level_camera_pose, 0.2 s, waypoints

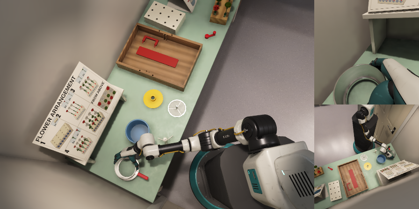R -311 1369 62, -17 72 -67, -97 1 25, 96, tips 14 -17 120, 21 113 119, 4 111 122, -12 109 120, -28 106 101. Base. Camera 1436, -10 95 29, 99 10 0
R422842266483572433403501525096t500500500i500500500m500500500r500500500l500500500 B500500500

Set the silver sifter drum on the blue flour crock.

R423829267482572433404502527096t500518504i499487504m501488502
